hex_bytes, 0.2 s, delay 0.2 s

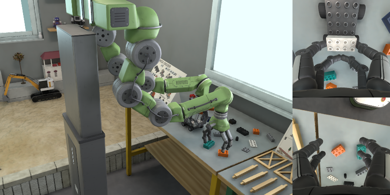R 350 718 1095, 0 100 0, -65 0 76, 86, tips 18 -51 147, 18 51 147, -18 51 147, -18 -51 147. L 314 752 1353, 1 100 1, 86 -1 50, 57, tips 18 36 146, 18 -37 146, -18 -5 140, -18 5 140. Base. Camera 798, 1 40 92, 100 -2 0

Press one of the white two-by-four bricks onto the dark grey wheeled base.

80080080080080080051D8008008008008008008008008008008008007FC803809800800800AB2800800800800800800800800800800800800800800800
